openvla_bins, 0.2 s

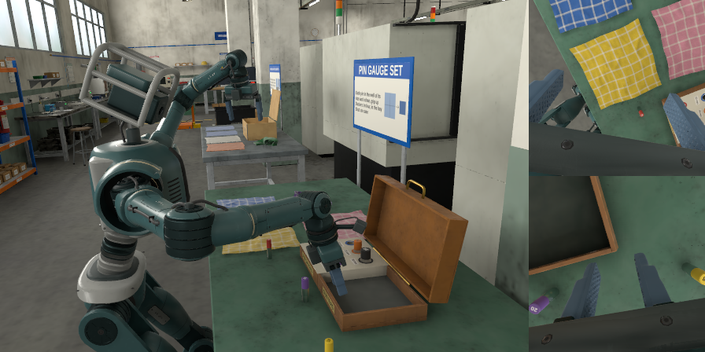R 174 252 964, 32 91 28, 10 27 -96, 38. L -69 -217 1522, 14 89 43, 90 7 -44, 110. Base. Camera 634, -5 -96 -26

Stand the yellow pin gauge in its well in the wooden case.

119 140 101 129 134 131 89 128 128 128 128 128 128 255 128 128 128
